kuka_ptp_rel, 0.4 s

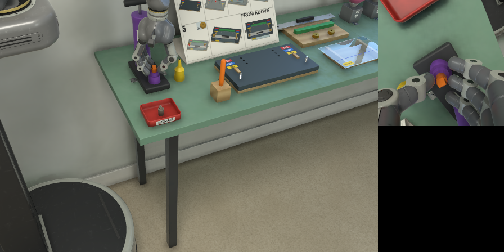R joints 21 50 27 124 -61 27 -98, 457 44 83, -7 4 -100, -79 61 8, 20, tips 0 -22 176, 30 19 177, 0 21 178, -30 19 177. Torso joints 909. Base. Camera 27 -953 792, 37 65 -67, 88 -47 3

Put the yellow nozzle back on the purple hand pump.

PTP_REL {A1 0.11, A2 -0.10, A3 0.13, A4 0.05, A5 0.09, A6 0.12, A7 -0.12}
GRIP(27.3)
SET_thumb({thumb_x 0.0, thumb_y -2.2, thumb_z 0.1})
SET_index({index_x 0.0, index_y 2.9, index_z 1.1})
SET_middle({middle_x 0.0, middle_y 1.1, middle_z -0.1})
SET_ring({ring_x 0.0, ring_y 2.8, ring_z 0.8})
